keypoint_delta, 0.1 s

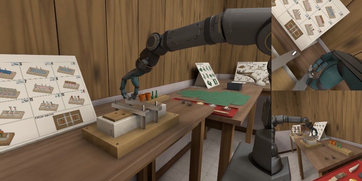R -24 131 593, -2 100 -1, -83 -1 55, 26, tips 13 20 104, 20 59 105, 5 58 105. Base. Camera 238, 0 18 98, 100 1 0

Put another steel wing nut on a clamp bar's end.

R501487500503501498495501503t500500500i500500500m500500500 B500500500
